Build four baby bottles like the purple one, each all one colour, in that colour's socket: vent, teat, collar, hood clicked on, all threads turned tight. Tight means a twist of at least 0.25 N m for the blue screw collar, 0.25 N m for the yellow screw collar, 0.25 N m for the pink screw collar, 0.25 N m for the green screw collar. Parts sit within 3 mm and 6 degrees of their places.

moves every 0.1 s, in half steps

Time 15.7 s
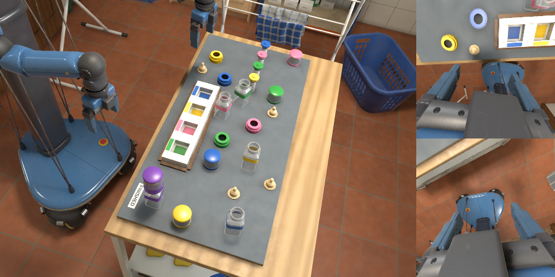C553 R432747447500600500449500414094e356703470 L508727531500600500449500414094e436694555

hold
R499484506 L508492498499498497500
R498460515 L521480491497492494478
R498440524498496495500 L546488484495484493500
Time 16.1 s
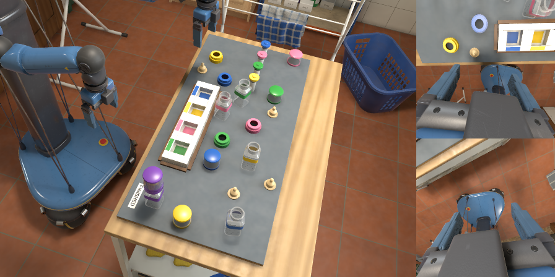C553 R432741449501600500449500414094e357702470 L512725530504600498453500412094e437694554

R498426533498490487500 L571510476497478494500
R495424541496482482500 L584526469497474494500
R494428547494470478500 L588530466496472491500
R490430554492460477500 L585530467497472489500
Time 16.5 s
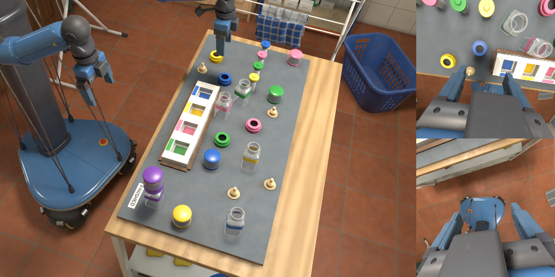C553 R431725459516599497466503406094e352703473 L531731523509600497472500404072e449686550

R487432559490456476500 L579528469498474487500
R487440557492460477500 L557520477497482489500
R488450550495466481500 L524508490498492495500
R490466534497476489500
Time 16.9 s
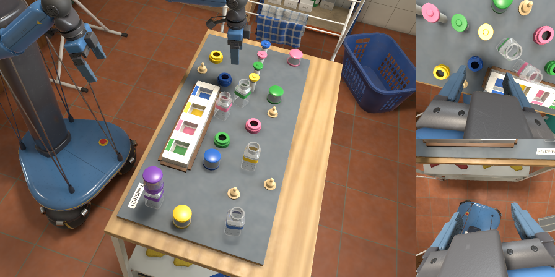C553 R428712471532595498494500400094e345704474 L540734519514599498483500402072e456679547

R496486516
R500498504500498500500
hold
R501500498
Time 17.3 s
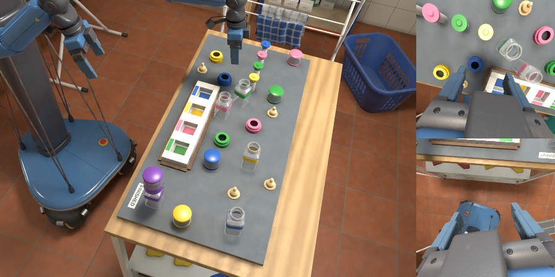C553 R428711472533595499496500400094e344704474 L540734519514599498482500402072e456679547

B501499499
B504497497
B508493494
B513490490
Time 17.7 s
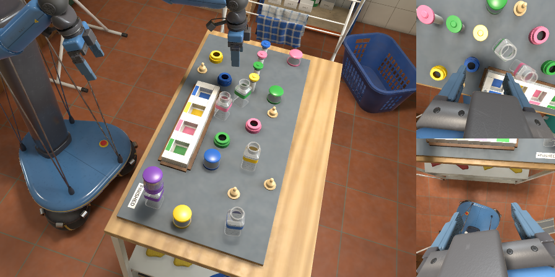C553 R428711468533595498495500400094e344704472 L541734515515599497481500402072e457679544

B517486487
B520483485
B522481483
B525479480
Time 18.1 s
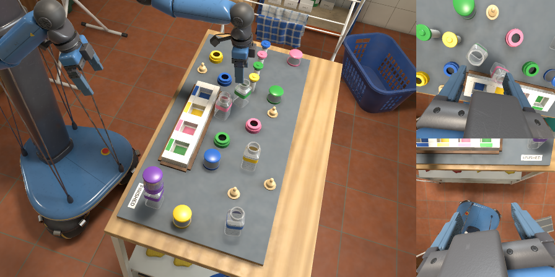C553 R429712452532595497490500401094e345704462 L544735493514599497476500403072e461679528

B528476477
B530474476
B532473475
B533472474
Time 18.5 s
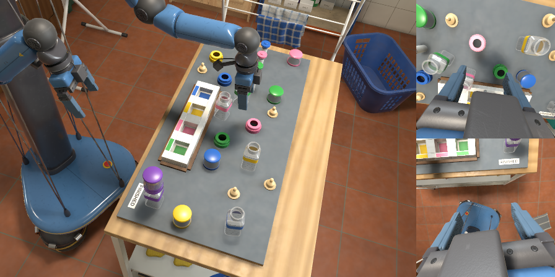C553 R428711430532595494482500402094e346704446 L546734461514599495469500405072e466679504

B534471473
B534470473
B534470473
B533471473
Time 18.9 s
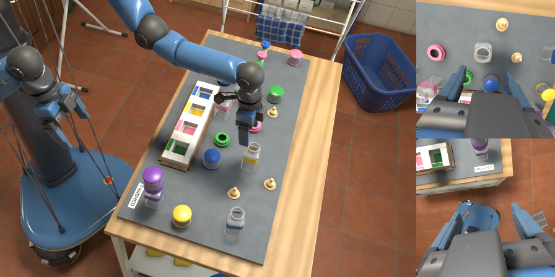C553 R425711404531595492474500403094e345704428 L545735425513599494461500408072e469679475

B532473474
B531474476
B529475477
B527477479
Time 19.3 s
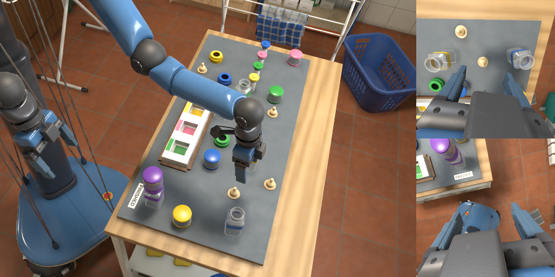C553 R421711384531595490468500405094e342704411 L543734398513599494455500411072e470679448

B524480481
B521483483
B518485486
B514488489
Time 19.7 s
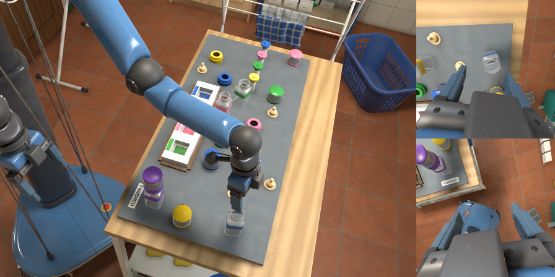C553 R417712367530595488462500407094e340704400 L539734374513599493450500414072e470679430

B510491492
B506495495
hold
hold
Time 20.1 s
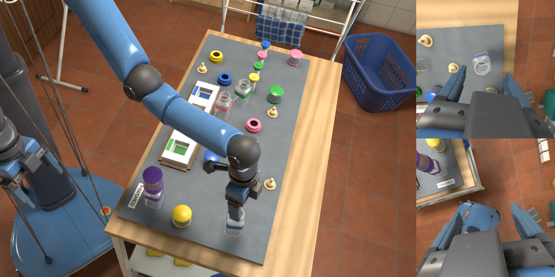C553 R416712364530595488461500408094e339704397 L538734369513599493449500414072e469679425

hold
hold
hold
hold
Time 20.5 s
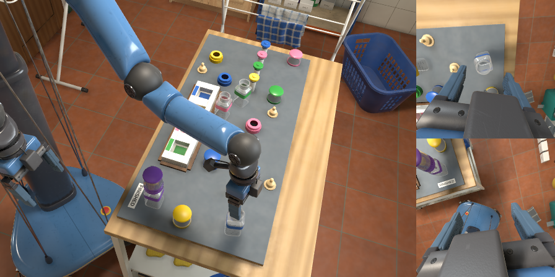C553 R416711365530595487461500408094e339704397 L538734370513599493449500414072e469679425

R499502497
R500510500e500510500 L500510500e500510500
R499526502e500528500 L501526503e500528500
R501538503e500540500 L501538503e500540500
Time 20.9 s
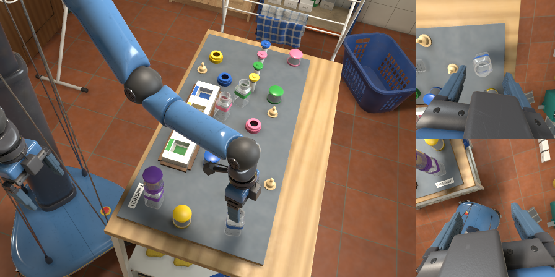C553 R416716364530595487461500408094e339706397 L538739369513599493449500414072e469682425

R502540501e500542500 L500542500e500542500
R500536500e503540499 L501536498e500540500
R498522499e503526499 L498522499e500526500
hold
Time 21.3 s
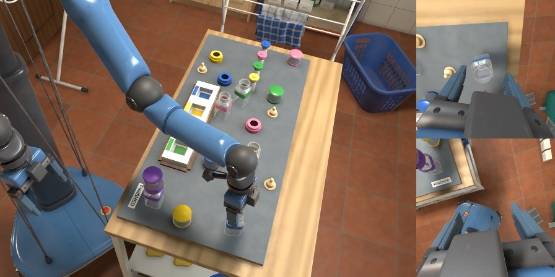C553 R416722364530595487461500408094e339715397 L538745369513599493449500414072e469690425

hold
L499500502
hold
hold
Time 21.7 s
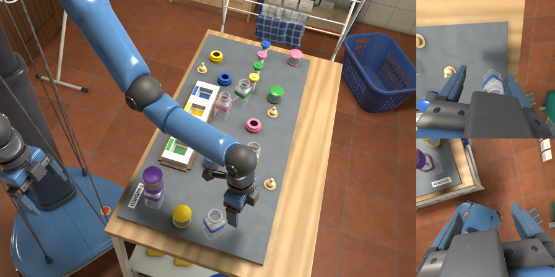C553 R416722364530595487461500408094e339714397 L538745369513599493449500414072e469690425

hold
L470496500
R500500500 L439494498
L425508499500502500500
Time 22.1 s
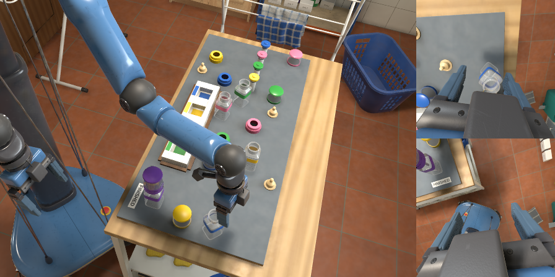C553 R416722364530595487461500408094e339714397 L532745369513599493449500414072e465694426

L429526499
L456554501
L487572499
L500562500
